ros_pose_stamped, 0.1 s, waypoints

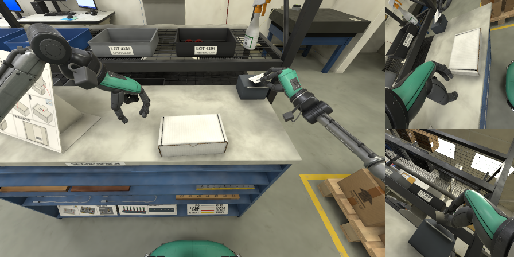R 684 -290 329, 82 42 -40, 32 23 92, 0, tips 15 38 123, 23 47 125, 7 50 124, -10 40 59, -21 40 54. L 446 171 347, -7 8 -99, -66 75 11, 38, tips 15 -20 124, 24 -73 125, 6 -73 126, -10 -40 66, -21 -40 59. Base. Head 0 42. Camera 126 0 642, 67 0 -74, 0 -100 0
right_pose: {position: {x: 0.6838, y: -0.2895, z: 0.3295}, orientation: {x: 0.414, y: 0.726, z: 0.460, w: 0.300}}
right_gripper: {position: 0.0000}
right_thumb: {thumb_x: 0.0148, thumb_y: 0.0382, thumb_z: 0.1235}
right_index: {index_x: 0.0227, index_y: 0.0474, index_z: 0.1246}
right_middle: {middle_x: 0.0068, middle_y: 0.0504, middle_z: 0.1243}
right_ring: {ring_x: -0.0095, ring_y: 0.0397, ring_z: 0.0591}
right_little: {little_x: -0.0212, little_y: 0.0397, little_z: 0.0537}
left_pose: {position: {x: 0.4460, y: 0.1707, z: 0.3470}, orientation: {x: 0.353, y: -0.934, z: -0.049, w: 0.020}}
left_gripper: {position: 0.0381}
left_thumb: {thumb_x: 0.0149, thumb_y: -0.0201, thumb_z: 0.1244}
left_index: {index_x: 0.0235, index_y: -0.0733, index_z: 0.1254}
left_middle: {middle_x: 0.0064, middle_y: -0.0731, middle_z: 0.1257}
left_ring: {ring_x: -0.0101, ring_y: -0.0404, ring_z: 0.0662}
left_little: {little_x: -0.0210, little_y: -0.0395, little_z: 0.0593}
base: {forward: 0.0000, left: 0.0000, turn_left: 0.000}
head: {pan: 0.001, tilt: 0.733}

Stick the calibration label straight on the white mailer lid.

right_pose: {position: {x: 0.6687, y: -0.2818, z: 0.3605}, orientation: {x: 0.411, y: 0.723, z: 0.465, w: 0.305}}
right_gripper: {position: 0.0004}
right_thumb: {thumb_x: 0.0172, thumb_y: 0.0536, thumb_z: 0.1177}
right_index: {index_x: 0.0218, index_y: 0.0435, index_z: 0.1227}
right_middle: {middle_x: 0.0058, middle_y: 0.0444, middle_z: 0.1213}
right_ring: {ring_x: -0.0095, ring_y: 0.0407, ring_z: 0.0575}
right_little: {little_x: -0.0210, little_y: 0.0402, little_z: 0.0527}
left_pose: {position: {x: 0.4578, y: 0.1411, z: 0.3570}, orientation: {x: 0.357, y: -0.931, z: -0.070, w: 0.023}}
left_gripper: {position: 0.0377}
left_thumb: {thumb_x: 0.0150, thumb_y: -0.0200, thumb_z: 0.1244}
left_index: {index_x: 0.0235, index_y: -0.0734, index_z: 0.1250}
left_middle: {middle_x: 0.0060, middle_y: -0.0733, middle_z: 0.1257}
left_ring: {ring_x: -0.0102, ring_y: -0.0404, ring_z: 0.0654}
left_little: {little_x: -0.0213, little_y: -0.0395, little_z: 0.0593}
base: {forward: 0.0002, left: 0.0000, turn_left: 0.000}
head: {pan: 0.004, tilt: 0.733}
